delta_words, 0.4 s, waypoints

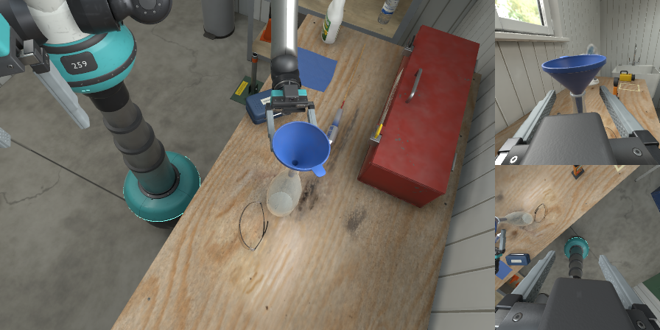R -238 314 202, 0 100 0, -95 0 -31, 80. L 115 579 335, 5 1 -100, -100 0 -5, 80. Camera 871, 2 90 44, 100 -2 0

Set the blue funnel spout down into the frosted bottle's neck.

R right 0 L left 4 up 1 away 75 tipaway 0
